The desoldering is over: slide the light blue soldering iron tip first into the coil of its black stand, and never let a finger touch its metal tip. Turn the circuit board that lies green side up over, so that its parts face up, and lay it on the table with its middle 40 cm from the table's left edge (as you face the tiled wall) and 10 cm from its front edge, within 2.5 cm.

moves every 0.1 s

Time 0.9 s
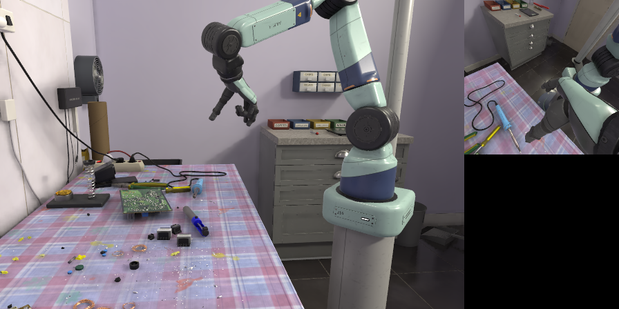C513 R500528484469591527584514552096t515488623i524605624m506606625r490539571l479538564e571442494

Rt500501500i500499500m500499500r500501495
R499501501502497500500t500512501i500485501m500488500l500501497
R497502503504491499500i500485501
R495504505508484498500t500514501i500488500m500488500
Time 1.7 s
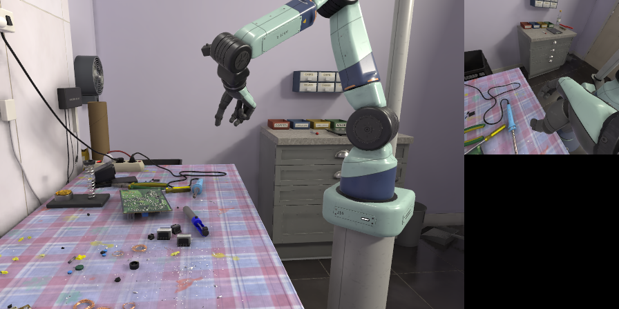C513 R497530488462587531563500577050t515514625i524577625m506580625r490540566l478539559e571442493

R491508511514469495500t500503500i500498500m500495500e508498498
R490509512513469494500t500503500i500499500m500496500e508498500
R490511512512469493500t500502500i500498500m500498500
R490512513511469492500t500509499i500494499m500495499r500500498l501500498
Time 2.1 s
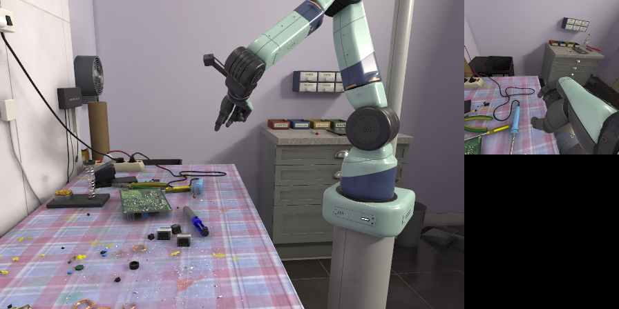C513 R493533491458586529533485593044t515517624i524575625m506577625r490540566l478539559e574441493

R490513513510469492500t500501500i500501500m500499500r499500500l501500500
R490513513509469492500i500502500r500500501
R490514513508469492500m500502500r500500501l500500501
R489516514507468491500e518496499
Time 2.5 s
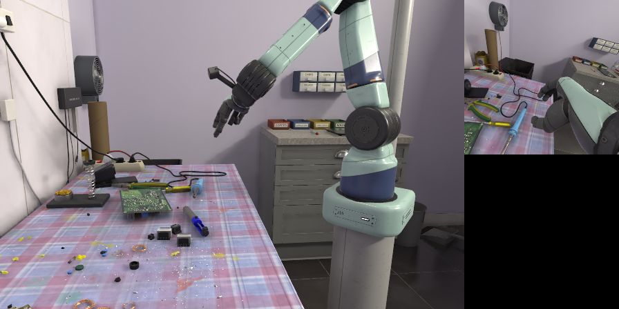C513 R490537495456587523498474596043t515518624i524576625m506576625r490540566l479539559e579440492

R489517515506468491500e518497500
R488519515504468490500
R489519514504468490500
R488520514502467491500
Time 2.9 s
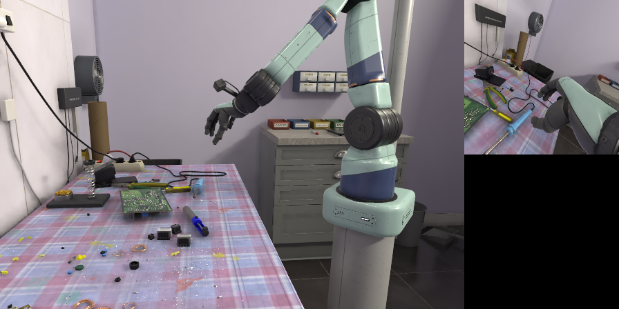C513 R486543499460591513461471587044t515518624i524576625m506576625r490540566l479539559e584439492

R489522515500467492500
R488524515498467492500e505504521
R489525515497467492500e501508531
R488525515496467492500e499512542
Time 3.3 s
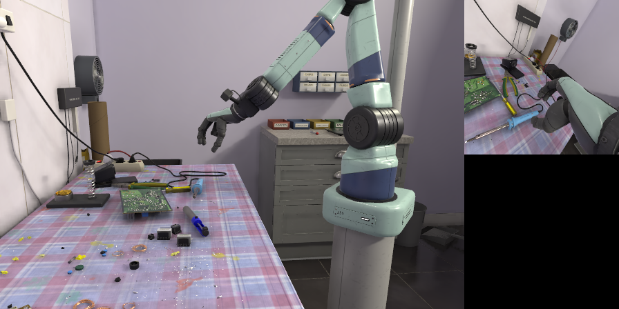C513 R482551503467594498430477567044t515518624i524576625m506576625r490540566l479539559e585440497

R488526516495468493500
R488527516493468494500
R488528517491468496500
R488528516489469497500
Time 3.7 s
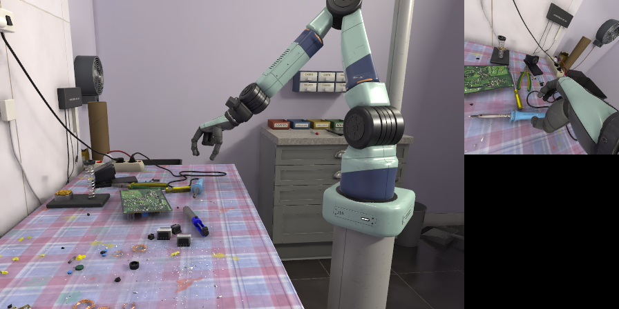C513 R479560507478596481409486539044t515518624i524576625m506576625r490540566l479539559e584446514

R489527515489471498500
R490524513490475498500
R491521511491478499500
R493517509493482499500
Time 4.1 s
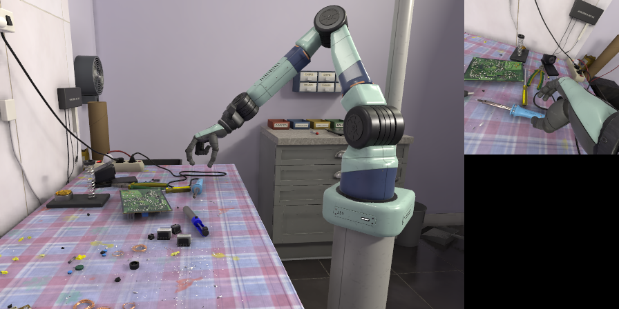C513 R476567510488593465401492513044t515518624i524576625m506576625r490540566l479539559e581458532

R495514507494486499500
R496511505496490499500
R497509504496492500500
R497506503497494500500
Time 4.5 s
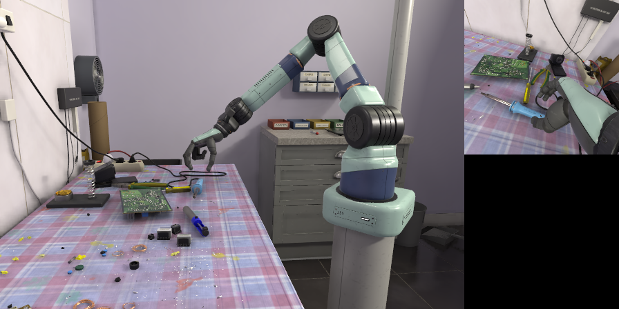C513 R475571512493591459400493501044t515518624i524576625m506576625r490540566l479539559e578464538

Re495504503
hold
hold
hold
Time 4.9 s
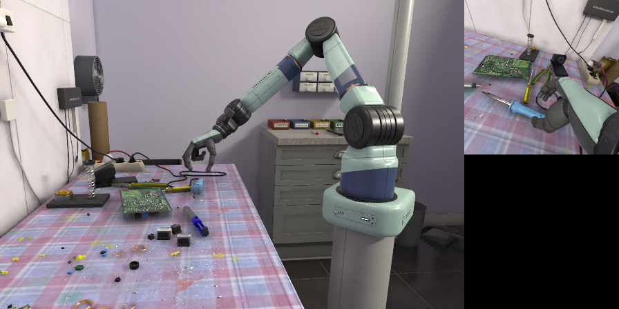C513 R474572512494591458400493499044t515518624i524576625m506576625r490540566l479539559e576465539

hold
R500512498t500501500
R499522496t500507499i500497500m500498500r500500499
R499529495t500503500m500497500r500501500
R499527495t500506499i500497500r500500499
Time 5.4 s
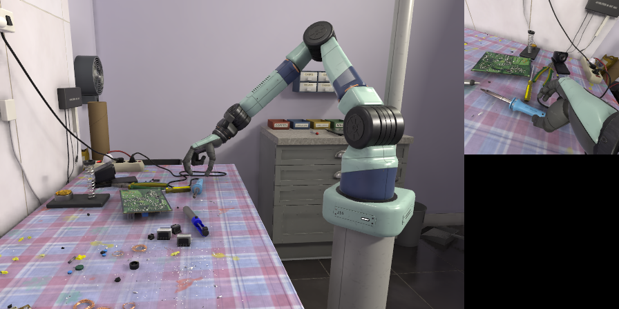C513 R474577511494591458400493499038t515522624i524574625m506575625r490540566l479539559e575469542

R500523496t500499500i500501500m500501500r500500501
R500520496i500500501m500499500
Ri500499500
R500507499i500499500
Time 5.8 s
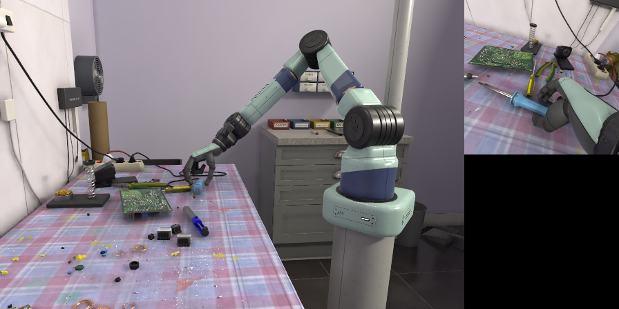C513 R474583510494591458400493499037t515521624i524573626m506573625r490540567l479539559e573474547

hold
R500501500r500500499
hold
hold
Rt500504500i500495500m500496500
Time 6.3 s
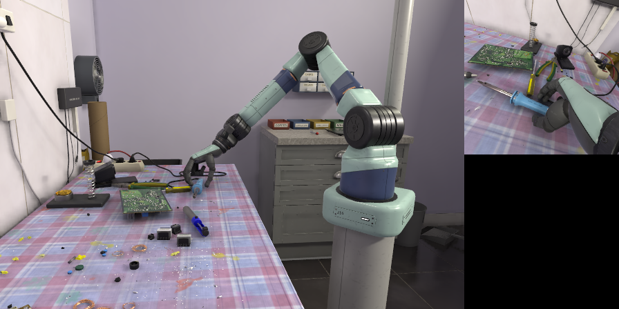C513 R474584510494591458400493499037t515521624i524573626m506573625r490540566l479539559e573475547

hold
Rt500504500i500494500m500496500
Rt500503500i500494500m500496500
Rt500503500i500494500m500496500
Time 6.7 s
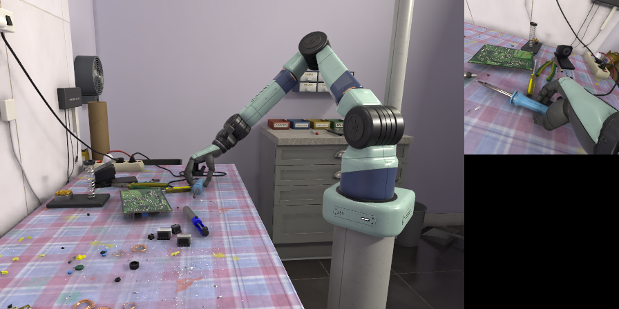C513 R474584510494591458400493499025t515526624i524565626m506567625r490540566l479539559e573475547

Rt500503500i500494499m500496500
Rt500503500i500494499m500496500
Rt500503500i500495500m500496500
Rt500499500i500501500m500496500
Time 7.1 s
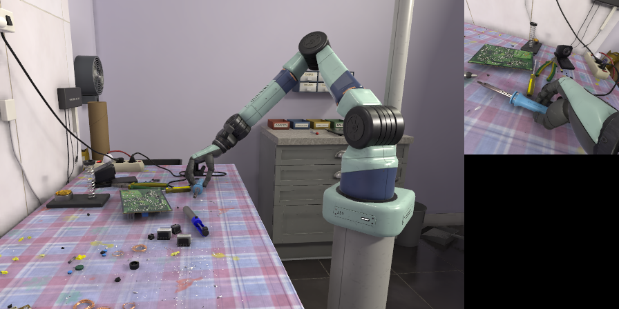C513 R474584510494591458400493499018t515528624i524560626m506562625r490540566l479539559e573475547

Rm500496500
Rm500496500
Rm500495500
Rt500507499i499497500m500498499
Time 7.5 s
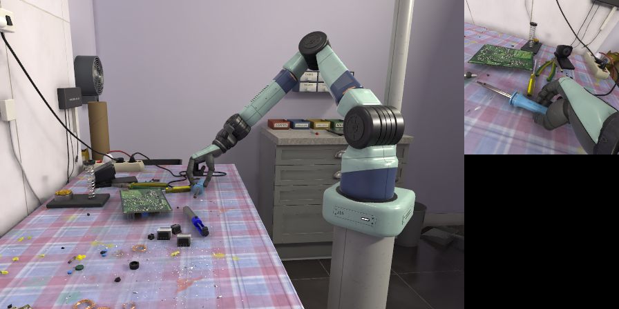C513 R474584510494591458400493499018t515526624i524561625m506558626r490540566l479539559e573475547

Rt501519495i499492498m500494497r500500498l500500498
Rt503530489i498487495m499489493r500500497
Rt503529488i498487494m499486492r500500497l501500497
R500492500t503529488i498485494m499485492r500500497
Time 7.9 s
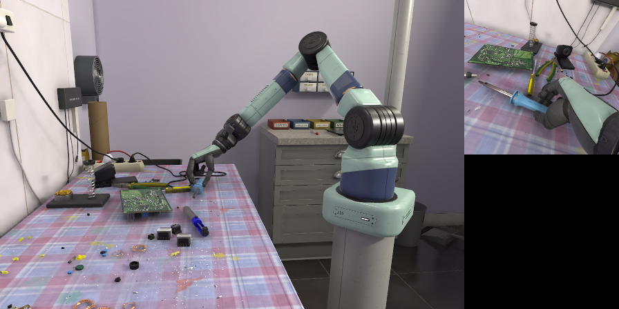C513 R474584510494591458400493499013t515531624i523559625m505558625r490540563l479539557e573475547

R500479500t503529489r500500497l501501498
R496462498502499501500m500485493r500500497l501501498
R490448495506497503500i497486495r500500497l500500498
R481438489511495505500t503530488l500500498
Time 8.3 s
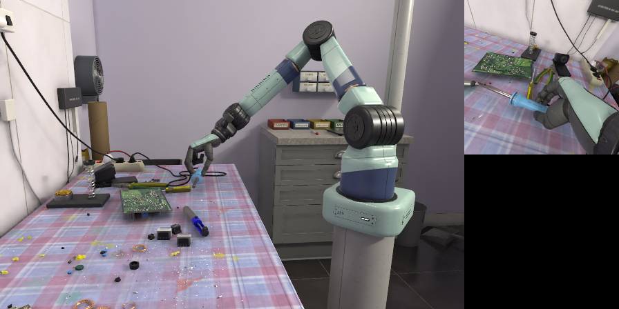C513 R472572509493592461400491498013t515530624i524559625m505558625r490540559l479540554e575467541

R473434484516493508500r500501497l500500498
R467433480520491510500
R464433477522490511500l500501498
R461435476524489511500
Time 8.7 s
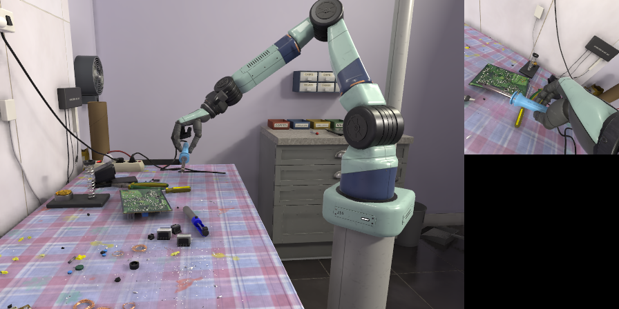C513 R462551504486597481403483485013t515530624i524559625m506558625r490541557l479541552e574454524

R460438475525489512500i497486494r499501499
R458441474525489513500
R457445474526489513500
R457449474526488513500r500502499l500501500
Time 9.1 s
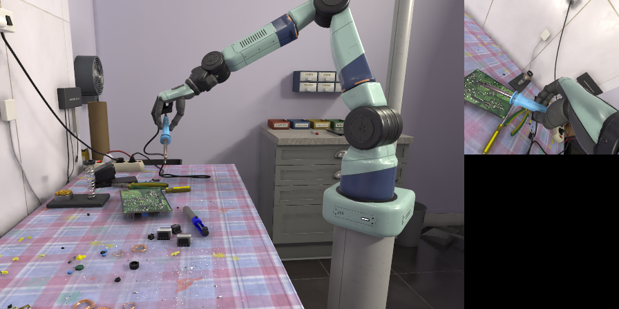C513 R448533497473596505409476467013t515530624i524559625m506558625r490542556l478541551e572446507

R456453474527488514500
R457458474526488514500
R457465474527488514500
R457471475527488513500
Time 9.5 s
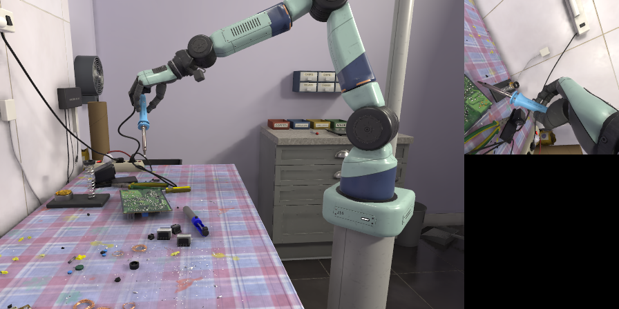C513 R434520489457586528418475448013t515530624i524559625m506558625r490543556l478542551e567444496

R457474475527488513500
R457478475526488513500
R457482475526488514500
R458487476526489514500t503532487i497485494
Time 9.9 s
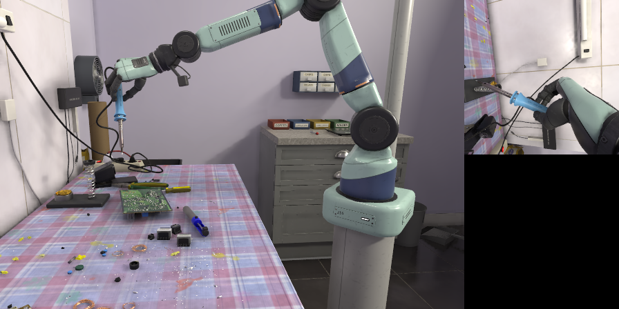C513 R419512482440568543429481432013t515530624i523559625m506558625r490543556l478542551e559446488

R460492477525489513500
R464495479522490511500
R469497483519491510500
R475498486516493508500
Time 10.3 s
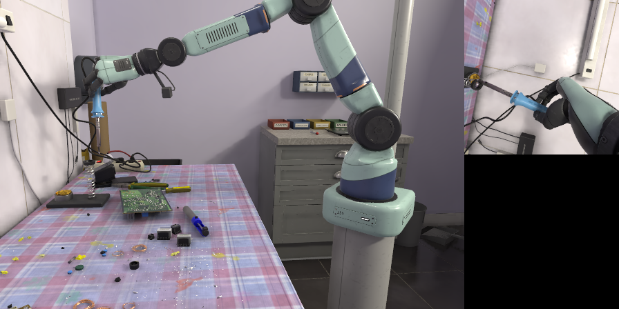C513 R408510475428548550439491421013t515530624i523559625m505558625r490543556l478542551e550449481

R481499489513494507500
R485499491510496505500
R487499494508497504500
R490499495506497503500
